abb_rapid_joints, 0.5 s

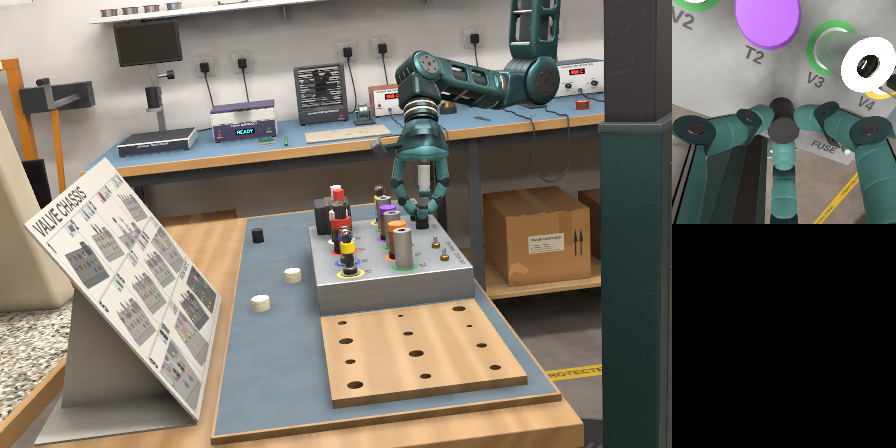R joints -64 -1 108 31 -85 120, 186 323 98, 8 2 -100, 58 -82 3, 18, tips 0 -18 153, 15 9 152, -15 9 152. Torso joints 831. Base. Camera -509 1491 452, 59 -77 -26, -81 -58 -10
MoveAbsJ [-63.7,-0.6,108.3,31.5,-84.7,120.4], vmax, fine, tool0;
g_MoveTo 18.1;
Set_thumb [0.0,-17.6,152.8];
Set_index [15.1,8.7,152.3];
Set_middle [-14.8,8.5,152.1];
Set_torso [830.7];
Set_base [0.0,0.0,0.0];

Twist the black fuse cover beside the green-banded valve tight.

MoveAbsJ [-68.5,-4.9,112.4,16.8,-69.8,148.0], vmax, fine, tool0;
g_MoveTo 22.5;
Set_thumb [0.0,-20.3,153.0];
Set_index [17.6,10.2,153.0];
Set_middle [-17.0,9.7,152.7];
Set_base [0.2,0.0,0.0];
